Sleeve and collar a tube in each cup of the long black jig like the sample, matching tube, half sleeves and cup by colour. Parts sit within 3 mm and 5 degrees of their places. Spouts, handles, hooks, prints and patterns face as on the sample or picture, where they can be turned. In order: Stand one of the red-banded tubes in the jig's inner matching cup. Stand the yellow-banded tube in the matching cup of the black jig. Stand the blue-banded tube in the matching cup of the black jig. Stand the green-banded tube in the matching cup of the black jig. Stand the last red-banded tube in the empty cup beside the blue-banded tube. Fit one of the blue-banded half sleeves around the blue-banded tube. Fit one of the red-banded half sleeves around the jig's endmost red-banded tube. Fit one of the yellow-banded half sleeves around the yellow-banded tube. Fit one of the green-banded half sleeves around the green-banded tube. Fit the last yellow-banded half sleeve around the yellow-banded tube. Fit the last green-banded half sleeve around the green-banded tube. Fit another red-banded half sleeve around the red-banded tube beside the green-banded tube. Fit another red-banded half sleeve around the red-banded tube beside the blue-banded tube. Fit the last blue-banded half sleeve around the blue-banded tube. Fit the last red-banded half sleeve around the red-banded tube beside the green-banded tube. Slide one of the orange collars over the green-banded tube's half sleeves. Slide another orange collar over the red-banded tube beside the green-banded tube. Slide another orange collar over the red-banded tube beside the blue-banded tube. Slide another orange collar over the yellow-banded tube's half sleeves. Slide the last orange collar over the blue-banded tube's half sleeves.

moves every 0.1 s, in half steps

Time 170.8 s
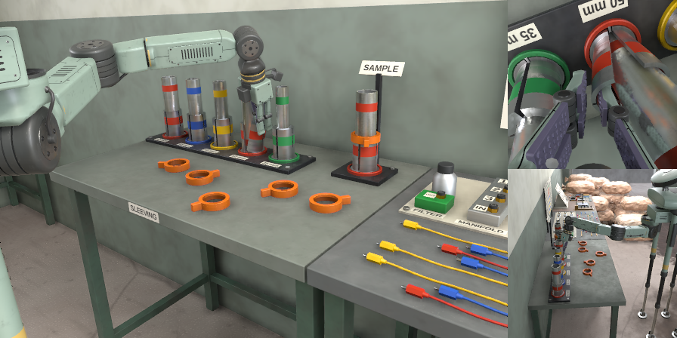C520 R498580560511594533446478581012e406527513

R495480496
R496480495
R496478492
R496476492
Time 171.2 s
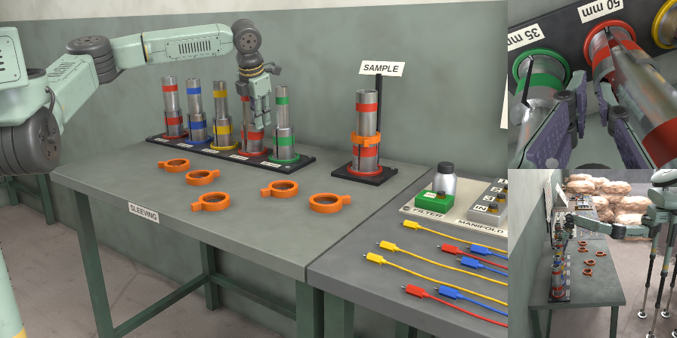C520 R497575559511594533446478581012e405525513

R494474481501504506500
R495478459501512513500
R505484432502522521500
R517494408502530531500e541480490
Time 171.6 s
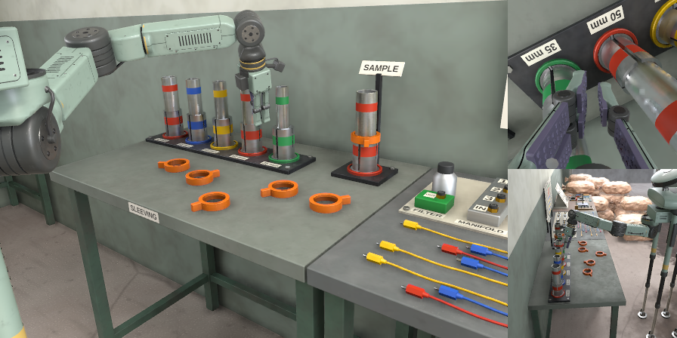C520 R497571548504594533458471586012e405521512

R530508396502534538500
R540516396501534540500
R548518396498534540540
R549518395496534539540
